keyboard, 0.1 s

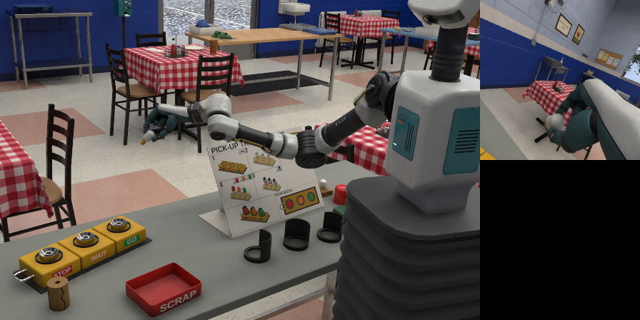R -246 525 1519, -62 78 -6, -74 -56 38, 11, tips 15 27 124, 15 62 125, 7 45 63, -10 43 56, -22 42 51. Base. Camera 854, 2 37 93, 100 -4 0

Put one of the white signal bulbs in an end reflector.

> s1 x11 B 17 4 0.7
